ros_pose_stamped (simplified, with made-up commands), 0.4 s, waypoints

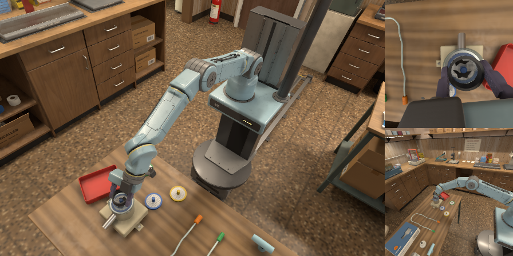R 849 28 928, 50 10 -86, 20 -98 0, 53. Base. Camera 1064 380 1706, -58 -37 -72, -61 79 9
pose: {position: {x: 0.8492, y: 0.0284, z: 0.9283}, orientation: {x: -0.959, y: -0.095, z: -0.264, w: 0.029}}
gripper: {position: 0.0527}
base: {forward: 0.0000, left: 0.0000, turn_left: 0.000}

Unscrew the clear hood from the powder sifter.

pose: {position: {x: 0.8343, y: 0.0218, z: 0.9274}, orientation: {x: -0.887, y: -0.381, z: -0.244, w: 0.098}}
gripper: {position: 0.0435}
base: {forward: -0.0002, left: 0.0000, turn_left: 0.000}
